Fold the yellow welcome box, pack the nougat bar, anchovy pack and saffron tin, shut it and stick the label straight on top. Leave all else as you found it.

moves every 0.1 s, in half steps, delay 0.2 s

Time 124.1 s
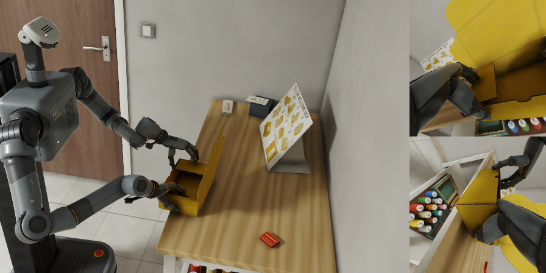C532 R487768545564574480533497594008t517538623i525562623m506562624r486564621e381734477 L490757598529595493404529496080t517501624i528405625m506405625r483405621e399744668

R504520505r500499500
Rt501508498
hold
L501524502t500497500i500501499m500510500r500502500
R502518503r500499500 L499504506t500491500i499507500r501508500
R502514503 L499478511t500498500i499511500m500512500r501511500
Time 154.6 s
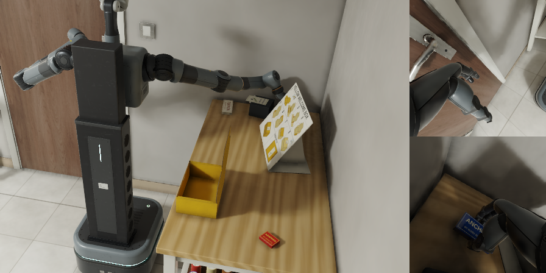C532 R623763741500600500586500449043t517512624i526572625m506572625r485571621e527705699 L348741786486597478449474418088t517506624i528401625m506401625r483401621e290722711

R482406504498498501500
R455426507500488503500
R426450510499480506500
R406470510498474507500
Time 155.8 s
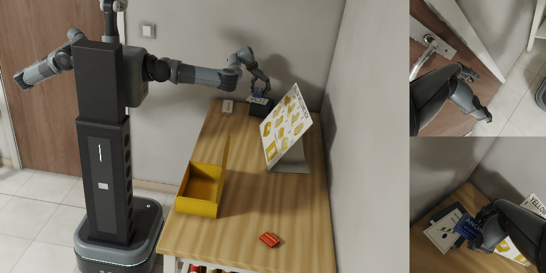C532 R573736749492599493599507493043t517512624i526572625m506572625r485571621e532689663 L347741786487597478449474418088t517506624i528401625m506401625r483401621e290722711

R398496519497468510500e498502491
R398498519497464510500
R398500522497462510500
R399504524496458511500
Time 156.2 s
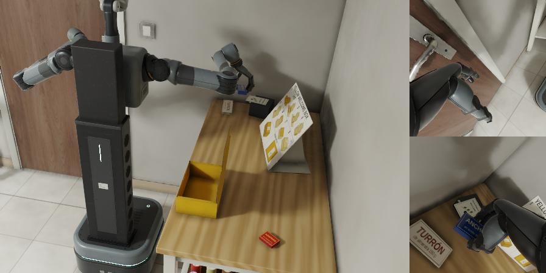C532 R551736752489599488598513517043t517512624i526572625m506572625r485571621e531690661 L347741786487597478449474418088t517506624i528401625m506401625r483401621e290722711

R397506525497456512500e503490513
R399506526497456512500e504486515
R397506525496456511500
R396506526496456511500
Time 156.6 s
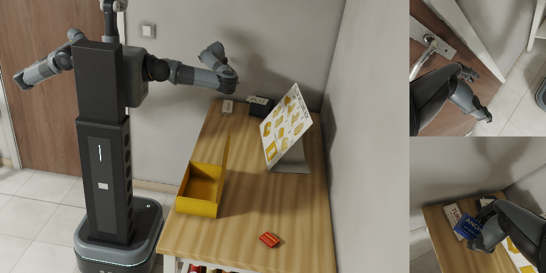C532 R532737756487598482588519543043t517512624i526572625m506572625r485571621e532688663 L347741786486597478449474418088t517506624i528401625m506401625r483401621e290722711

R396506526496456511500
R394508527497456512500
R394508527497456512500
R396508526497456512500
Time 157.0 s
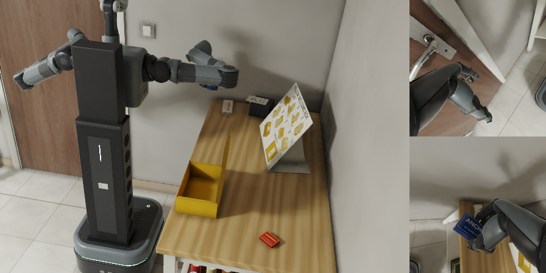C532 R509738761488596474568527568043t517512624i526572625m506572625r485571621e533686672 L347741786486597478449474418088t517506624i528401625m506401625r483401621e290722711

R393506526497456512500
R393506526496456511500
R396506523497456510500
R415506518499464508500
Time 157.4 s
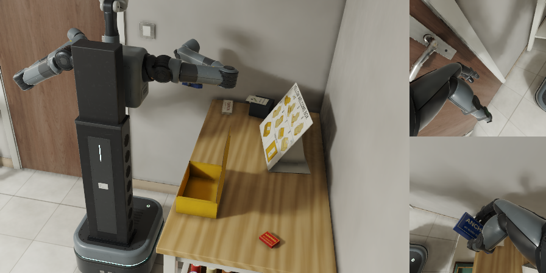C532 R484740766491594466536535586043t517512624i526572625m506572625r485571621e532696686 L347741786486597478449474418088t517506624i528401625m506401625r483401621e290722711

R439504513498474507500
R468502508499486506500
hold
hold
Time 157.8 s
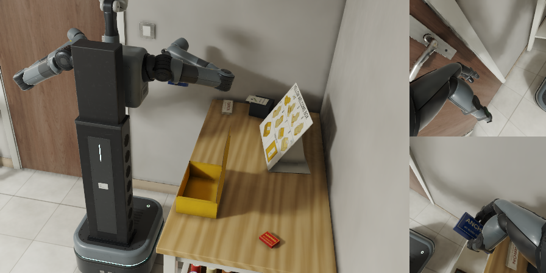C532 R471741769494593463517538591043t517512624i526572625m506572625r485571621e529703696 L347741786487597478449474418088t517506624i528401625m506401625r483401621e290722711

hold
hold
hold
R500498500
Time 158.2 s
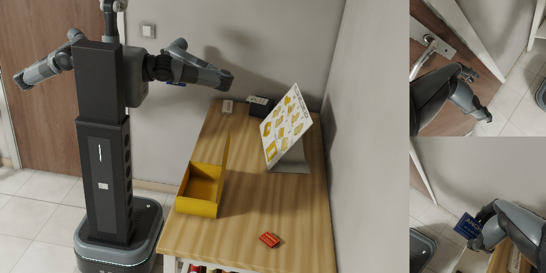C532 R471741769493593463516537591043t517512624i526572625m506572625r485571621e529703696 L347741786487597478449474418088t517506624i528401625m506401625r483401621e290722711

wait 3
B498500496
B494500486
B487500470
R502498496 L503498498 B480501455
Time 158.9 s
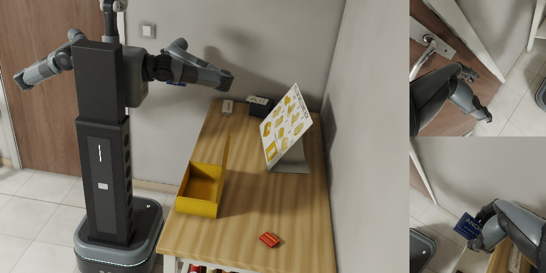C532 R473741766493593463518538591043t517512624i526572625m506572625r485571621e529703693 L350742786486597478447474419088t517506624i528401625m506401625r483401621e290722712

R503498495 B474501442
R503498495500502500500 B471502435
B468502430
L500500500 B467502428
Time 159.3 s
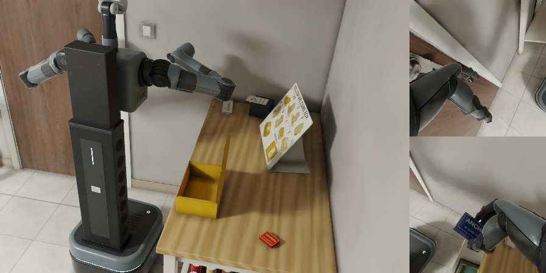C532 R487741740486593465535538586043t517512624i526572625m506572625r485571621e529703662 L369741782482597481433474430088t517506624i528401625m506401625r483401621e296722719

B468502431
B470502435
B474502444
L498500501 B480501457
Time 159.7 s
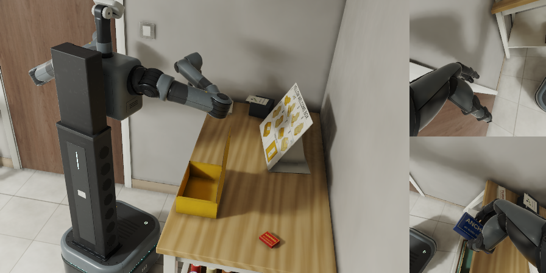C532 R496741708479593469552538577043t517512624i526572625m506572625r485571621e521703622 L389741773479597486420474445088t517506624i528401625m506401625r483401621e305722727

R498500504 B486501471
L498502504 B493500486
R499500506 L497502502 B497500494
B498500492
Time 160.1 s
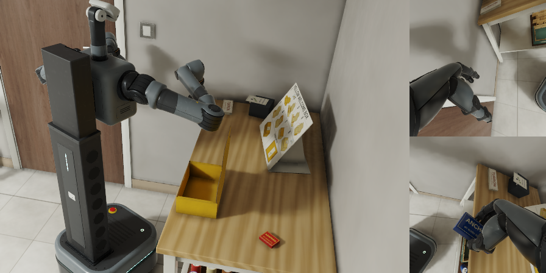C532 R497741696477593471558537573043t517512624i526572625m506572625r485571621e514703604 L396741769478597487416474452088t517506624i528401625m506401625r483401621e310722730

R501500502500498500500t500519498m500494498r500498500 B497500482
R500498497 L502498499 B495500470
B493501461
B491501454
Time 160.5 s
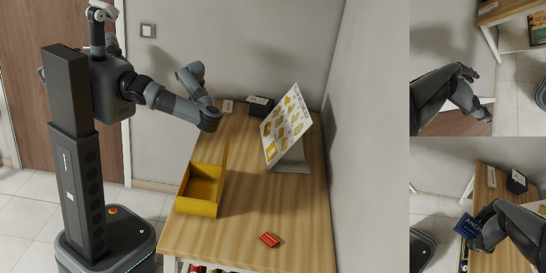C532 R499741689475593472561538570043t516512624i526572625m506572625r485571621e511703598 L402741767477597488413474457088t517506624i528401625m506401625r483401621e313722732

R500500497500502500500 B490501448
L500500500 B488501442
B487501435
B486501430
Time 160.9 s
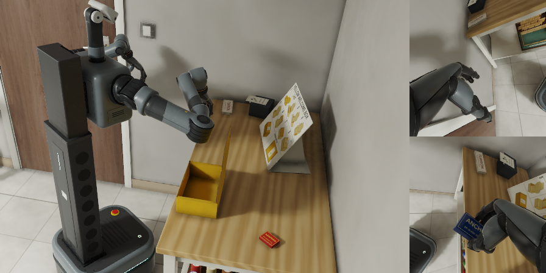C532 R502741666471593476572538558043t516512624i526572625m506572625r485572621e500703576 L420741760476597492408474472088t517506624i528401625m506401625r483401621e326722740

B485501426
B484502422
R499498498 L499500498 B484502420
B484502420
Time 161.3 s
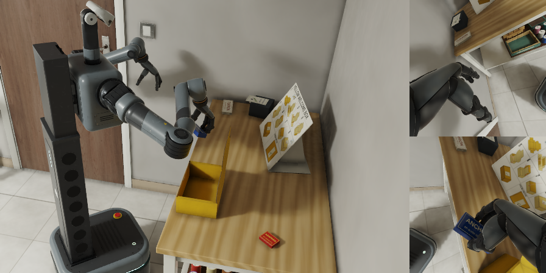C532 R501741639466593483582538542043t516512624i526572625m506572625r485572621e478703548 L439741747474597497404474491088t517506624i528401625m506401625r483401621e345722747

Rt502518497r500497499 B484502422
B485502422
B485502423
B485502425
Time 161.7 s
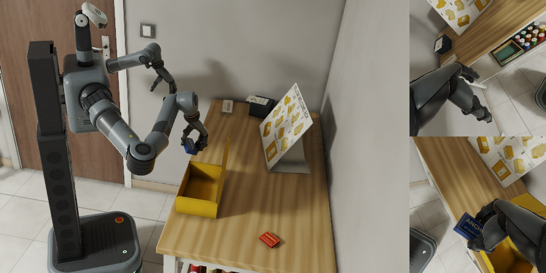C532 R493741606463593492590538521043t517512624i526572625m506572625r485571621e448703524 L459741726475597504404474514088t517506624i528401625m506401625r483401621e368722750

B486502430
B487502436
B488501441
R500500503 B490501447
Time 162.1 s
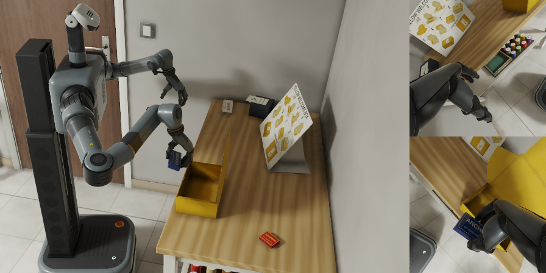C532 R478741580462593500593538501043t517512623i526572625m506571625r485571621e417703510 L471741705476597509410474535088t517506624i528401625m506401625r483401621e388722748

B491501454
R501500502 L501500502 B493501460
B494501469
L500500503 B496501478
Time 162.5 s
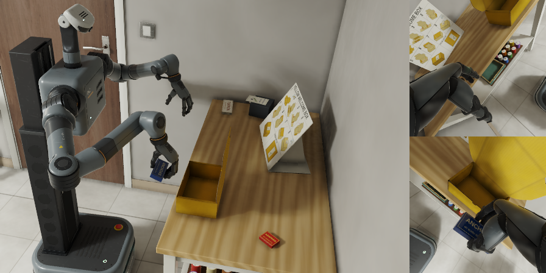C532 R466741565463593505592538487043t517512623i526572625m506571625r485571621e395703504 L477741689478597513416474548088t517506624i528401625m506401625r483401621e400722744

R501498502 B498501488
R502498503 L500500503
hold
hold
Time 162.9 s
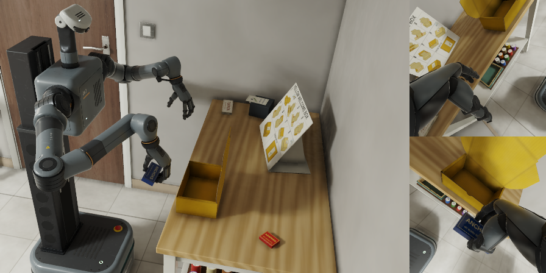C532 R462741562463593507591538484043t517512623i526572625m506571625r485571621e389703503 L478741685478597513418474551088t517506624i528401625m506401625r483401621e403722742

hold
hold
L519502524499496498500 B500500500
L541504549499492496500
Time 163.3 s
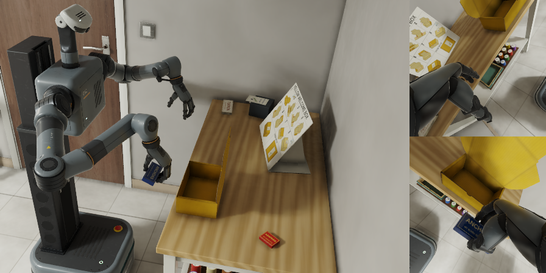C532 R462741562463593507591538484043t517512623i526572625m506571625r485571621e389703503 L478741685478597513418474551088t517506624i528401625m506401625r483401621e403722742

L555506566498490494500
L560506573497488492500
L562506576497486492500
L562506576498486491500
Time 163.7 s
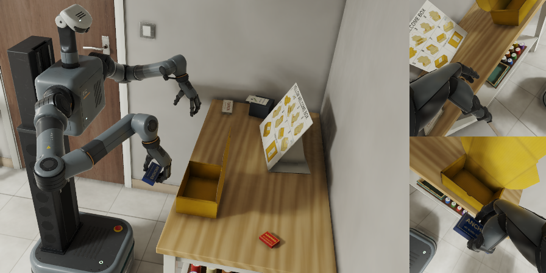C532 R462741562463593507591538484043t517512623i526572625m506571625r485571621e389703503 L491743700481598509413479544088t517506624i528401625m506401625r483401621e403722742

L563508577499488493500
L563506577498488491500
L563506577498486491500
L563506577498486491500
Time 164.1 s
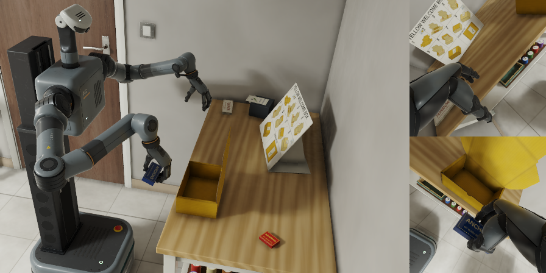C532 R462741562463593507591538484043t517512623i526572625m506571625r485571621e389703503 L503744715485599507408484537088t517506624i528401625m506401625r483401621e407721742

L562506576498488491500
L562508576498488491500
L562508576498488491500
L565508576498486491500
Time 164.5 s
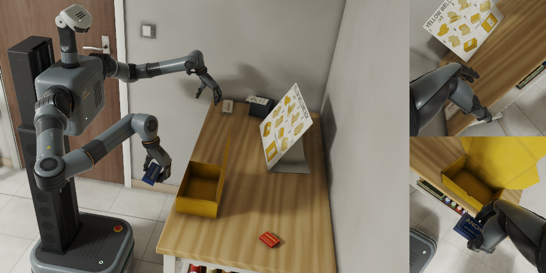C532 R462741562463593507591538484043t517512623i526572625m506571625r485571621e389703503 L517746732490599504405489528088t517506624i528401625m506401625r483401621e414719741

L565506576498486491500
L564506575499488493500
L564506575499488493500
L561506571498488491500
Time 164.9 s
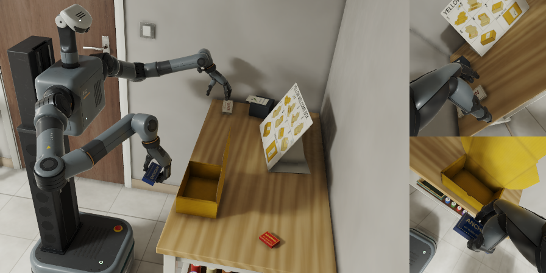C532 R462741562463593507591538484043t517512623i526572625m506571625r485571621e389703503 L533748751495600501402495517088t517506624i528401625m506401625r483401621e425715737

L551506559498490491500
L538504542501492494500
L520502522502494496500
hold
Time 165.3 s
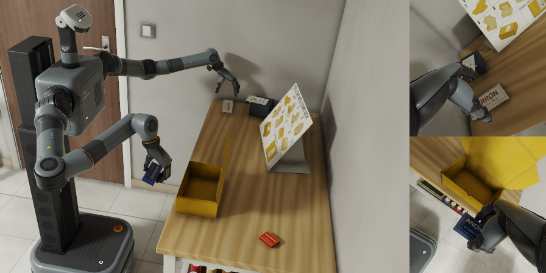C532 R462741562463593507591538484043t517512623i526572625m506571625r485571621e389703503 L542749762499600499401499511088t517506624i528401625m506401625r483401621e438708732

hold
L500498500
L501504502
L504530502
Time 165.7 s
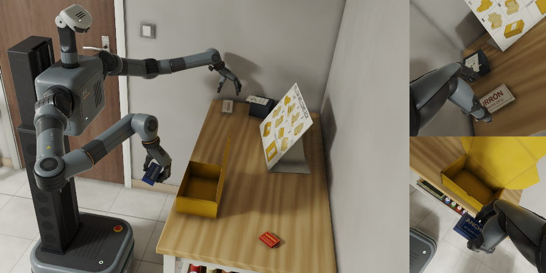C532 R462741562463593507591538484043t517512623i526572625m506571625r485571621e389703503 L543749763500600500400500510088t517506624i528401625m506401625r483401621e438708731

L504558502500502500500
L505574503
L507576505
L504562502
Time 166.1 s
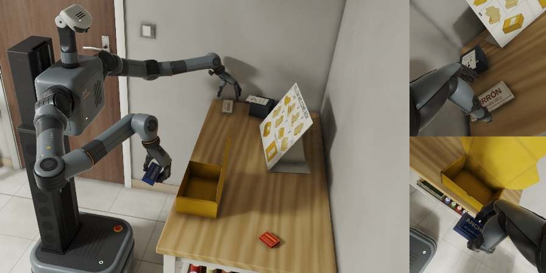C532 R462741562463593507591538484043t517512623i526572625m506571625r485571621e389703503 L543762764500600500401500511088t517506624i528401625m506401625r483401621e441709728

L501546502
L500536500
L500530500
L500520500
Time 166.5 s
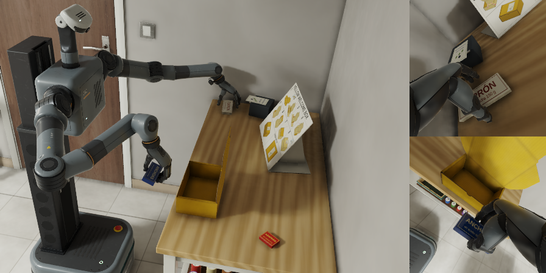C532 R462741562463593507591538484043t517512623i526572625m506571625r485571621e389703503 L544771764500600500401500511088t517506624i528401625m506401625r483401621e446708723

hold
Lm500499500
hold
Lt500498500i500501500m500502500r500503500
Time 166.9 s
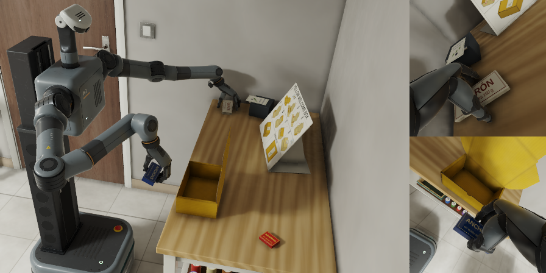C532 R462741562463593507591538484043t517512623i526572625m506571625r485571621e389703503 L544773764500600500401500511086t517504624i528402625m506402624r483402621e448707721

Lt500496500i500503500m500505500r500505500
Lr500505500
Lt500497499i500503499m500505500r500505500
Lt500497499i500503499m500506500r500505500
Lt500496500i500503500r500505500
Lt500494500i499505500m500506500r500505500
Lt500494500i499506500m500505500r500505500
